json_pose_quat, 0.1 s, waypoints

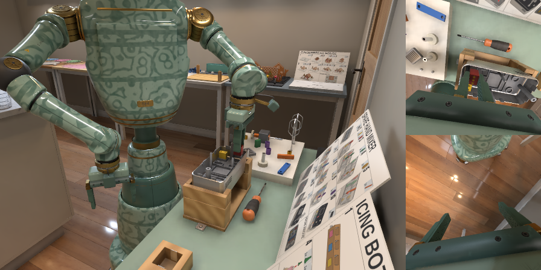R 386 -140 774, 0 0 -100, 0 100 0, 110. L 481 237 959, -1 -1 -100, 73 -69 0, 19. Base. Camera 1118 -67 1283, -88 27 -38, 29 96 0
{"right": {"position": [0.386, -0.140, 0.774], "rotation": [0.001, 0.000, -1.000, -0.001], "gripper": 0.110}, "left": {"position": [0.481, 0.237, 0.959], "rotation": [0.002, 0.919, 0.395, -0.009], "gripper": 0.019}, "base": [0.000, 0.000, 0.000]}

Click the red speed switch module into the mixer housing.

{"left": {"position": [0.481, 0.237, 0.942], "rotation": [0.004, 0.915, 0.402, -0.006], "gripper": 0.009}}
